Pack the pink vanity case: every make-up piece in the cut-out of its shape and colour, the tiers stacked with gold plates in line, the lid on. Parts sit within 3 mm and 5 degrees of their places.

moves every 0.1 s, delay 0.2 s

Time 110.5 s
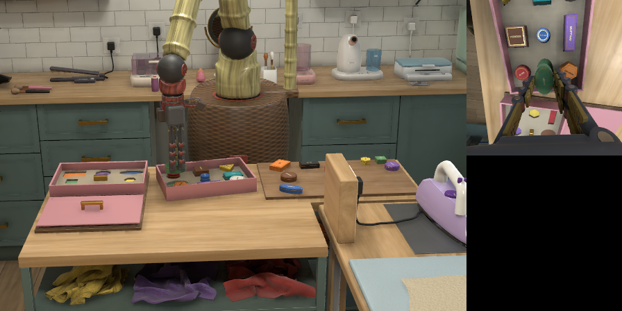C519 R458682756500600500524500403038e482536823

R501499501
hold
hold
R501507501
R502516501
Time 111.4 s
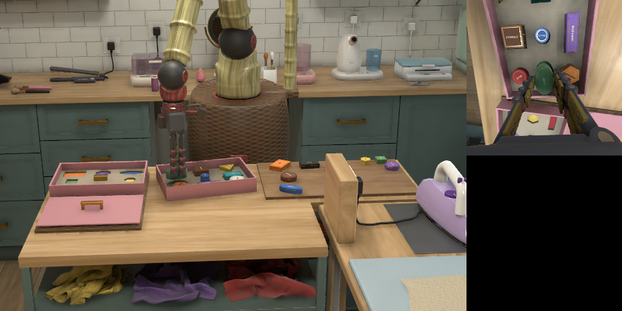C519 R459689755500600500524500403038e481540819

R501505502
R500502501500500500510
R500501501500500500506
hold
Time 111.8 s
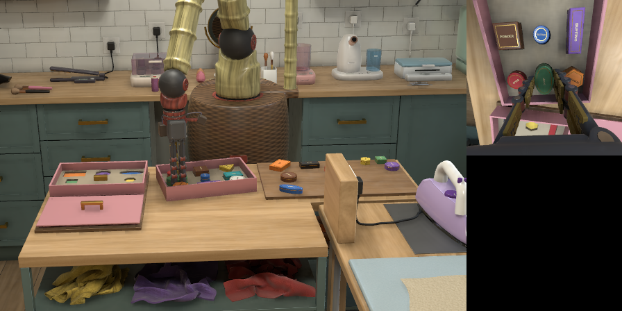C519 R459693755500600500524500403038e481542817

hold
hold
hold
hold
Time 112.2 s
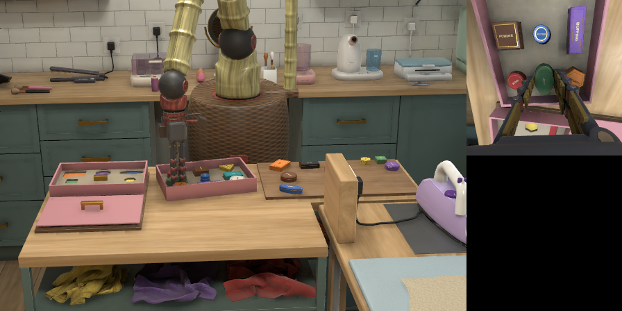C519 R459693755500600500524500403048e480542817

hold
hold
hold
hold
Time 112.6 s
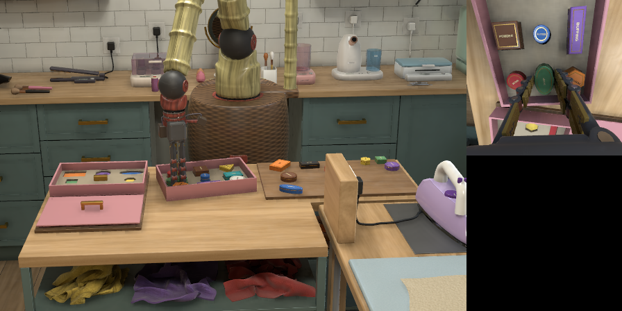C519 R459693755500600500524500403044e480542817

hold
R500490501
R497481501500500500488
R483473501
R468473502500501500500
R454478501500503500500
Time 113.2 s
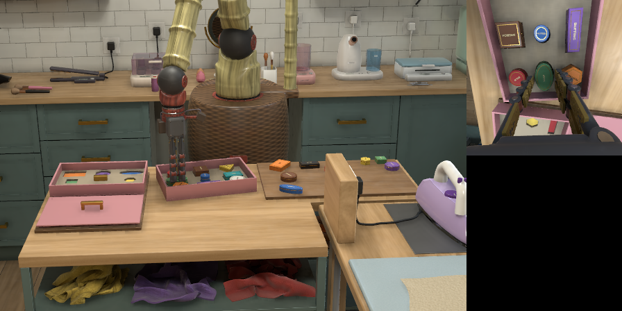C519 R456687756500600500524500403044e480539820

R447487502500505500500
R443496502500507501500
R443500503500507501500
R444500502500508501500
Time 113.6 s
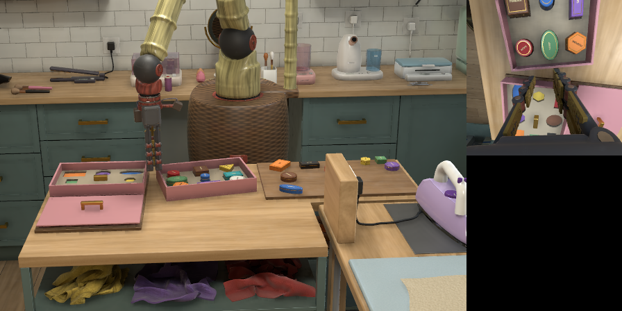C519 R436682756501600500518500402032e471540822

R445500503500507501500
R449501503500506501500
R456501502500505501500
R467500501500504501500
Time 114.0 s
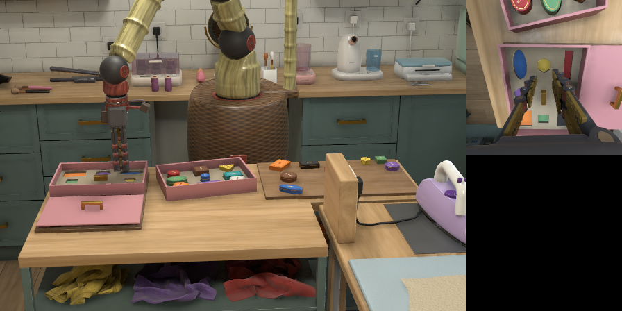C519 R413682756501600500508500400032e459545821

R478499501
R490498501
hold
R501498501
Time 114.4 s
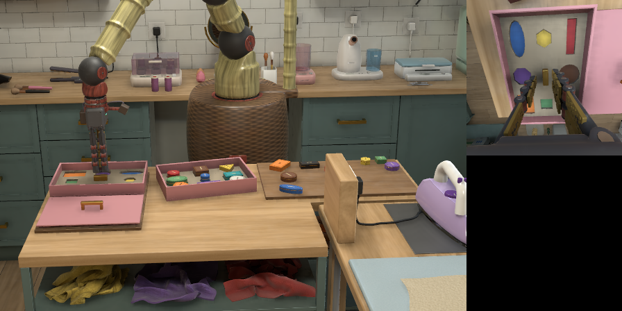C519 R402683756501600500505500400032e454549821

R501499501500500501500
hold
hold
R500500499
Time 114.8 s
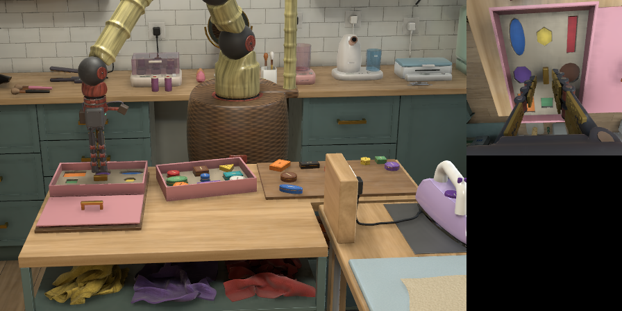C519 R402683756500600500505500400032e454549821

R499504498
R500508498
R501510500
R501511501
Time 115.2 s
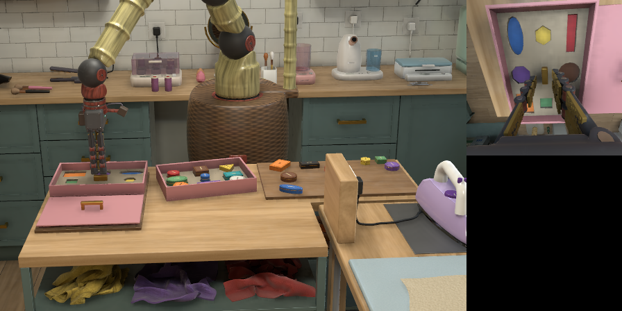C519 R402685755500600500505500400032e453551819

R501510502500500500475
R501508501
R501504501
hold
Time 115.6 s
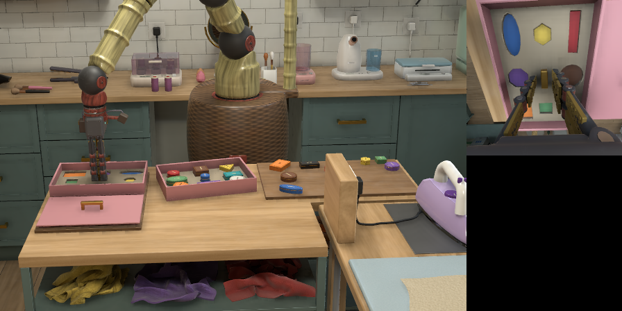C519 R402690755500600500505500400032e452553818

hold
hold
hold
hold
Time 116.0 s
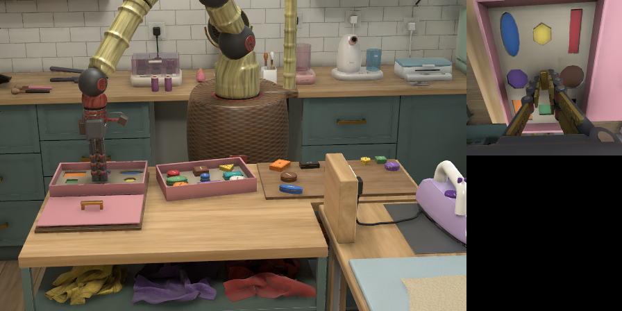C519 R402691755500600500505500400014e452554818

hold
hold
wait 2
R501497501
hold
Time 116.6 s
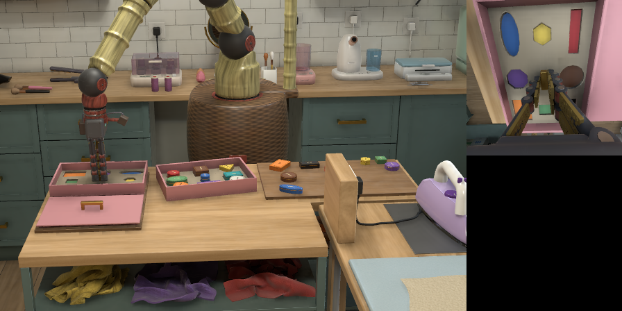C519 R402691756500600500505500400013e452554818

hold
R501489501
R503480501
R511470501
R523466503
R536472503
R545482503500498500500
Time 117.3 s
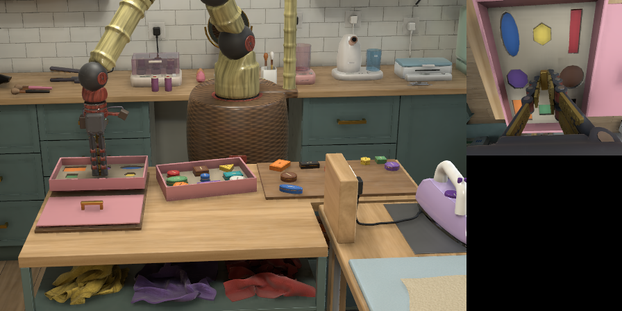C519 R404684756500600500505500400013e456547821

R550493504500497500500
R550496504500496499500
R549498504500495499500
R549499504500495499500
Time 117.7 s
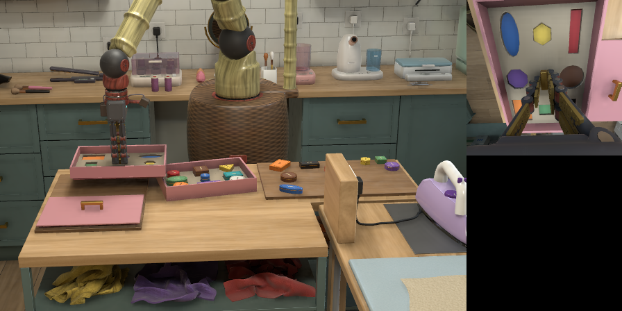C519 R422678757499600499507500400013e467539824

R550500505500495499500
R550499504500495499500
R550498504500495500500
R550499504500495500500
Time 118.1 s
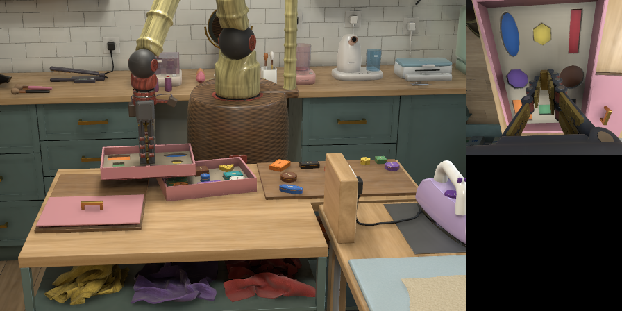C519 R442679758499600499514499401013e477535826

R550499504500495499500
R549499504500496499500
R546499504500497499500
R542500504501497499500
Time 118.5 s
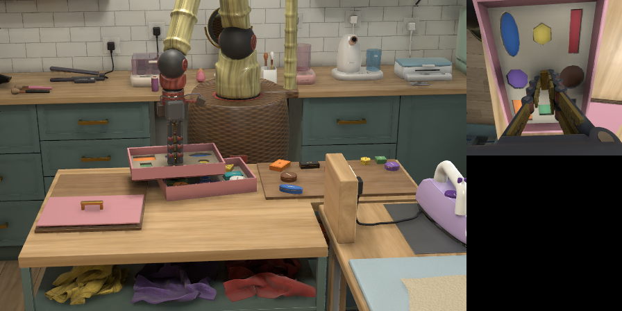C519 R462679760499600499521500402013e487532827

R532499502
R522498502
R511498502
hold
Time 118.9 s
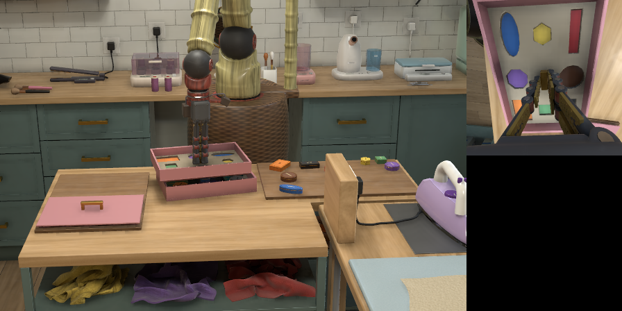C519 R478680761499600500524501403013e493532828

hold
R499497500
hold
hold
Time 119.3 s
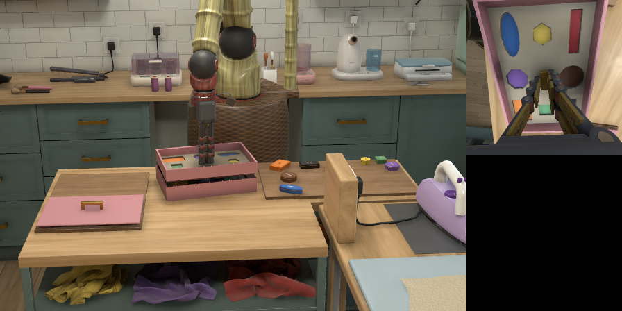C519 R480680761500600500524500403013e493531828

hold
R499498501
hold
hold
hold
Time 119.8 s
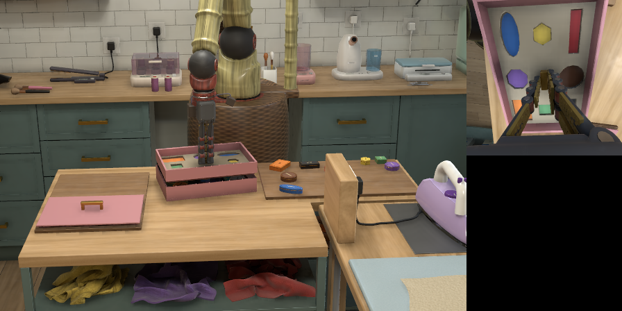C519 R480680761500600500524500403013e493532828

R500501501
R499504501499499500500
R499505502
R500503502
R500502501
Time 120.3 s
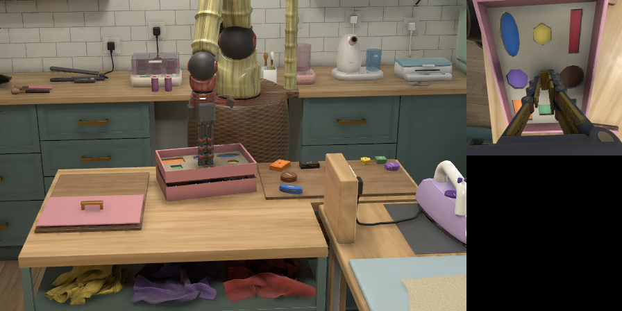C519 R479682761500600500525500403013e493532827

R500502501
R500502501
R500502501
hold
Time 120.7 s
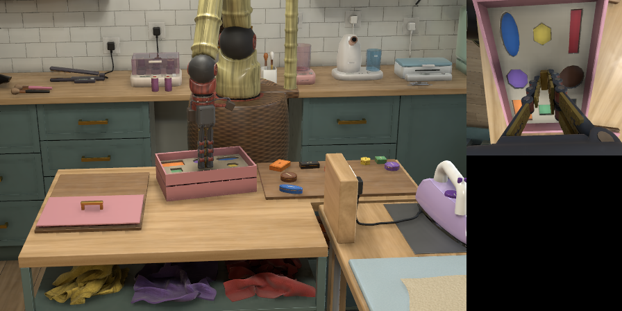C519 R479684761500600500525500403013e493533826

hold
R500500501500500500514
R500499501
hold
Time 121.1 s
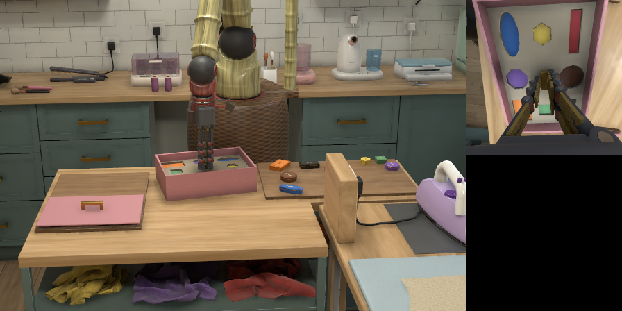C519 R479684761500600500525500403013e492534825

R500497502500500500529
R500490502
R503481502
R515474506
R529473512500501500500
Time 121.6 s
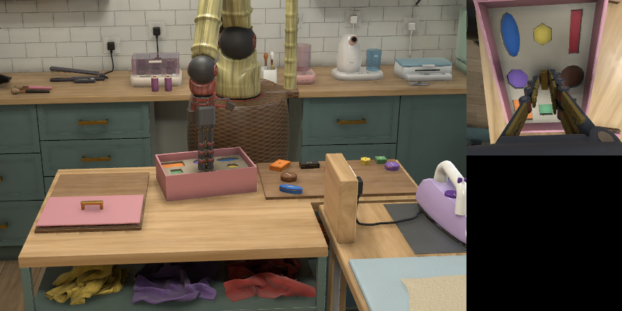C519 R479682761500600500525500403028e493532828

R543479516
R551487518500502500500
R555495520501502500500
R555498520501503500500
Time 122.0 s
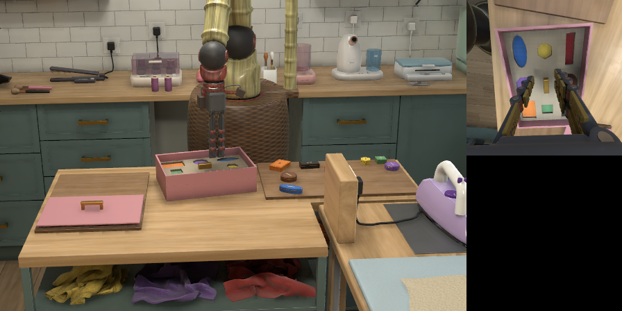C519 R492673766500600499524499403043e501526837

R555499521500503499500
R555499521500503499500
R555499522500503499500
R554499520500503499500
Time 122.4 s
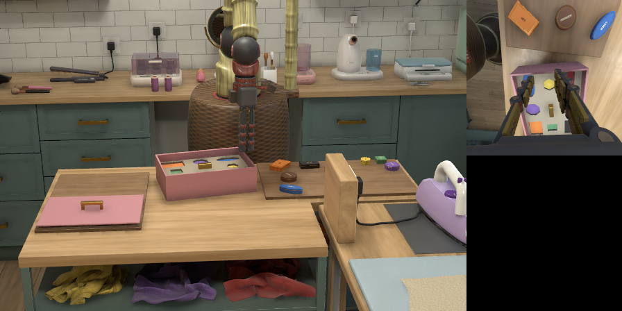C519 R515673773499600499520499402043e510524842

R554500520501503498500
R554501520501503498500
R554505520500503499500
R552509520500503499500
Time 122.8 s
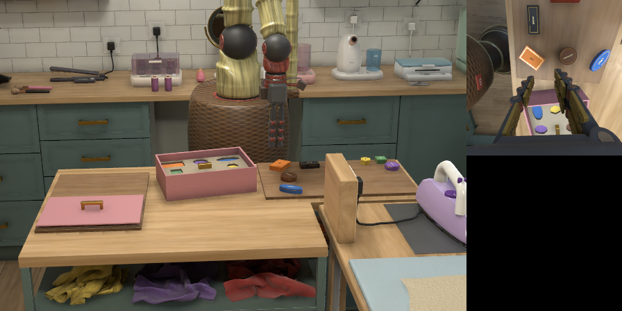C519 R538673782499600500516500401043e518523845

R545517517
R535523513
R520525508
R508520504500501498500
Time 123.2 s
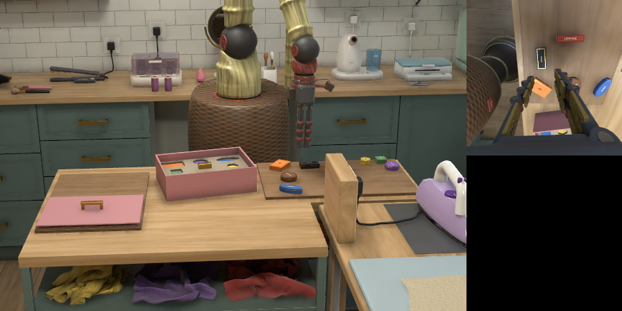C519 R558678789498600499513500401043e528527843

R501511502
hold
hold
hold
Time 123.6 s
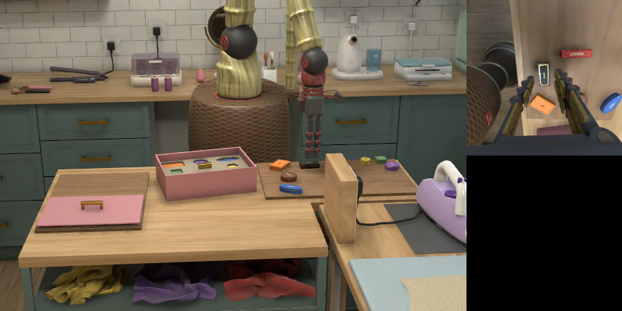C519 R562685790500600500512500401043e531529840

hold
hold
hold
R498499500
hold
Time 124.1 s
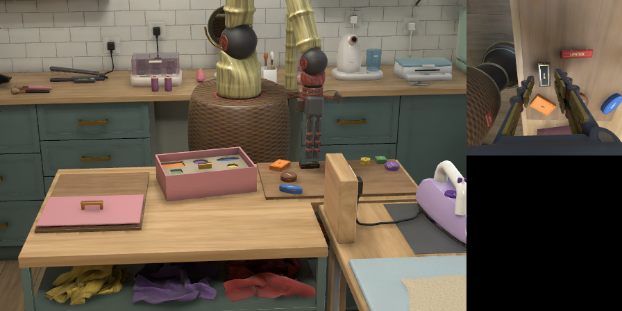C519 R562685790500600500512500401043e531529840

hold
hold
R499507501
R498515502
R498517502
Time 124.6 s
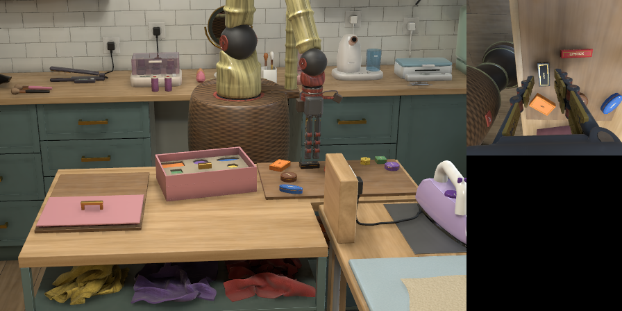C519 R561686790500600500512500401043e531530840

R499511501500499500480
R499506500
R499504501500500500500
R499501501
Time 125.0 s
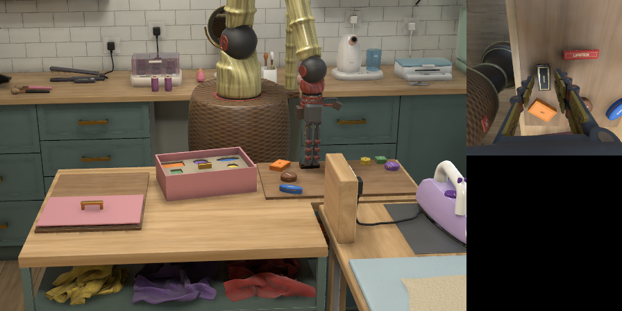C519 R561692790500600500513500401043e533533836

hold
hold
hold
hold
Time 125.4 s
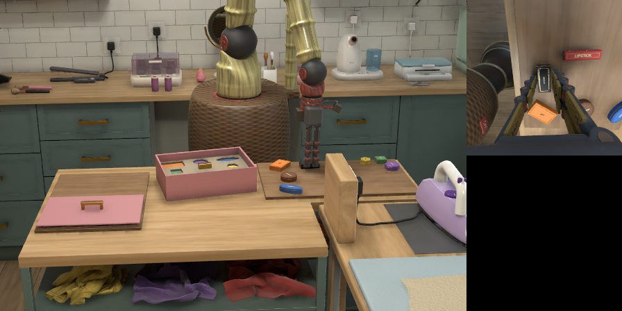C519 R561693790500600500512500401028e534534835

R499498501500500500493
R499498501500500500504
hold
hold
R499490501
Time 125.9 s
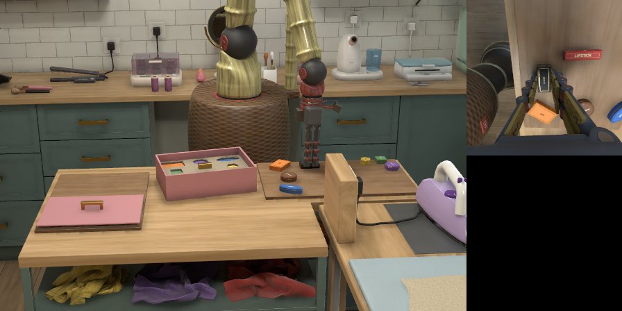C519 R561693790500600500512500401027e534534835

R498479500
R493465498
R485457494
R472458488500499500500
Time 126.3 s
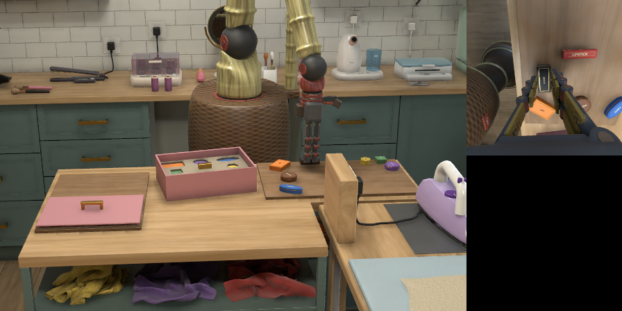C519 R560686790500600500512500401027e530530840

R460467482
R451480478501499500500
R448488475500498501500
R447495475500498501500
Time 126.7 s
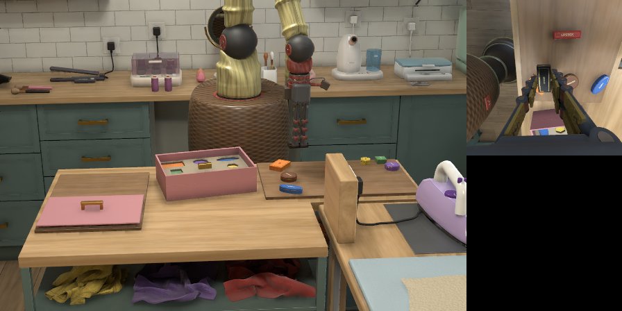C519 R546673783501600500514500401027e520523845

R447498476500498501500
R446500476499498501500
R446500476498497501500
R446501476497497501500
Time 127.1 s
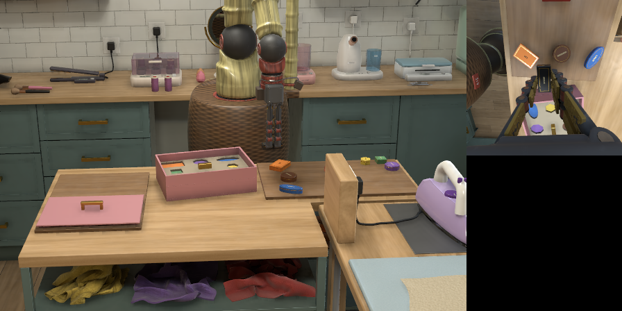C519 R525672772501600500517500401027e512524841

R446500475497498501500
R446501475497498501500
R446500475497498501500
R446500475497498500500
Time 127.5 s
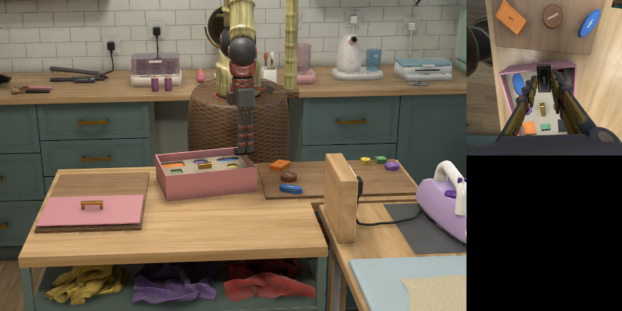C519 R504672762502600497520497402027e504526835

R446500475497498500500
R446501475497498500500
R447501476497498501500
R451500478
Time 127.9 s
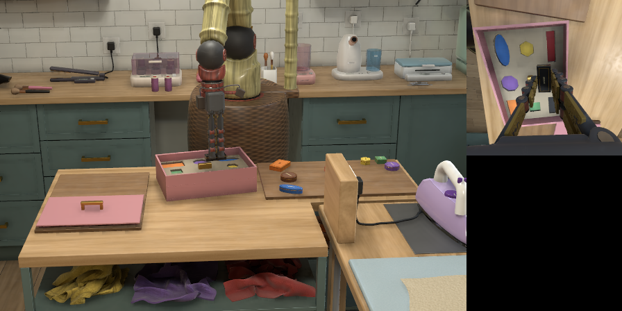C519 R482673751503600494523493403027e494530829

R457500480
R467500485499499501500
R478500491
R489499496
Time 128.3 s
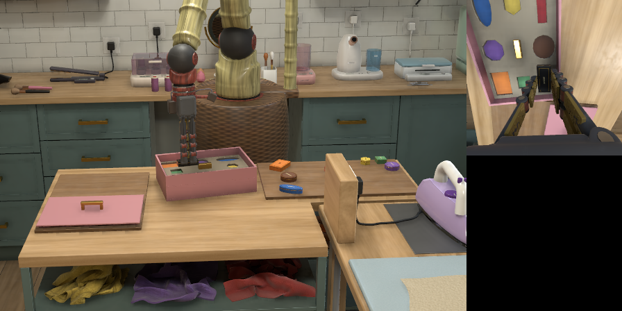C519 R465673743503600492524492403027e486534823

hold
hold
hold
hold
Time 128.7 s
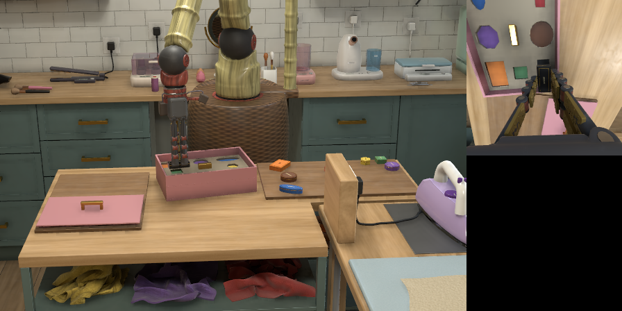C519 R462673742502600492525491403027e485535822

hold
R502498500
hold
hold
hold
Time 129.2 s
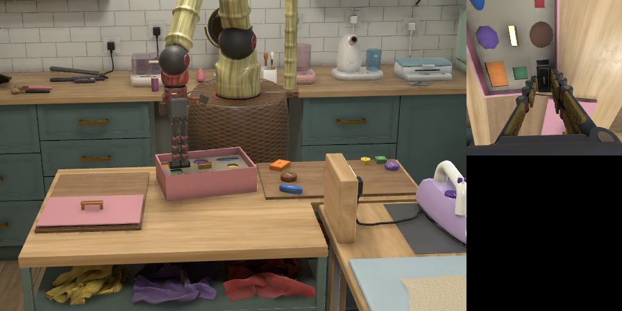C519 R462673741502600492525491403027e485535822

R500504502
R500511502500499500500
R501517502
R501517501
R501514501
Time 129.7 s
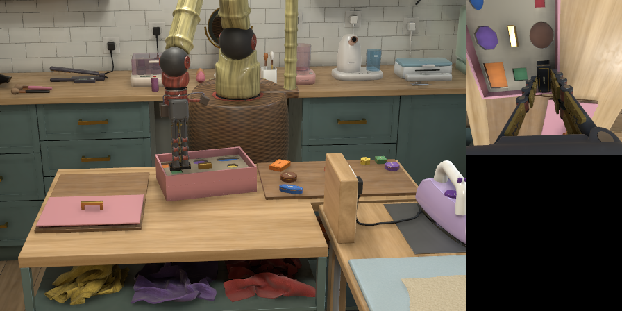C519 R462677742502600492525492404027e484537820

R500509501499500500500
R500504502
R500502502500500500510
R501501501500500500505
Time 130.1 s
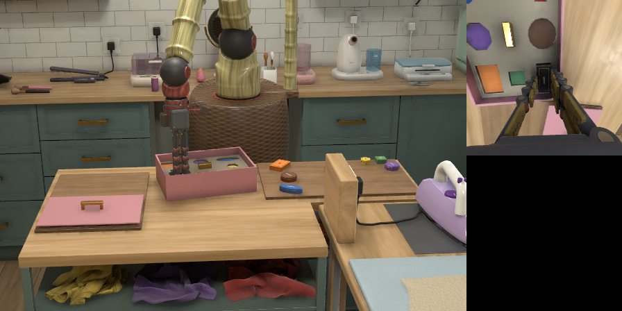C519 R462682741502600492525491404027e483539818

hold
hold
hold
hold
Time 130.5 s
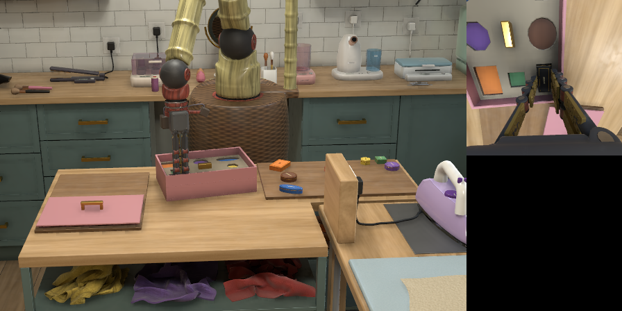C519 R462683741502600492525491404031e483540818

hold
hold
R502490501
R507481501500500500512
R523474500500501500500
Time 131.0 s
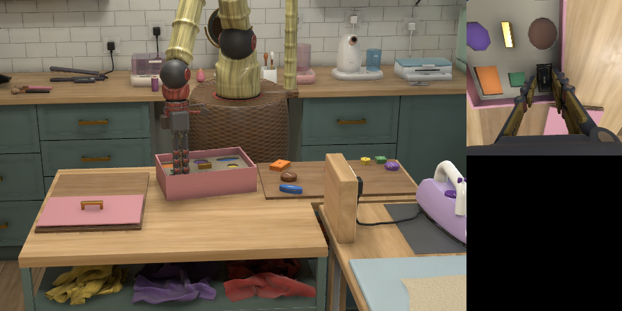C519 R462683742502600492525491404032e484539818

R540476501500503500500
R553483501501506501500
R559490500502510501500
R560495499503513500500
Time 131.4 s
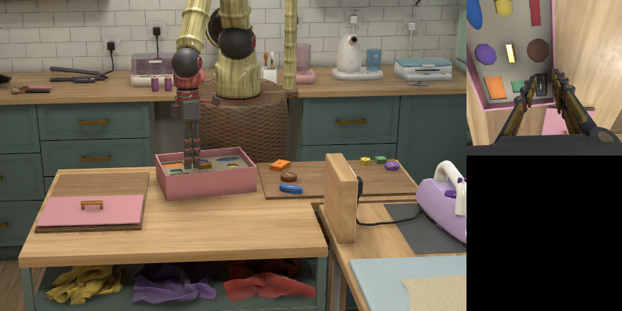C519 R476674742501600492521492403034e491534823

R560498500504516499500
R559499501504517499500
R559499500503517499500
R559500500503517499500
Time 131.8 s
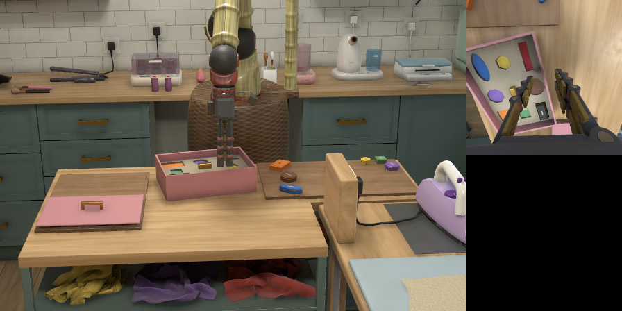C519 R501673741499600497500497400044e503533821

R559501500502518499500
R558505500501517499500
R556508500500516499500
R550515500500513499500
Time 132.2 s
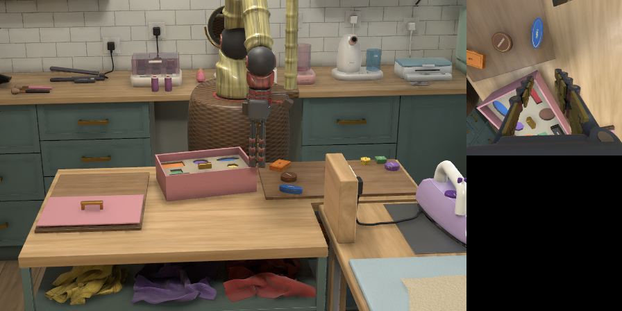C519 R525674741499600500476500403044e514535819

R541520500500510499500
R524522501500506499500
R510519500
R500511501
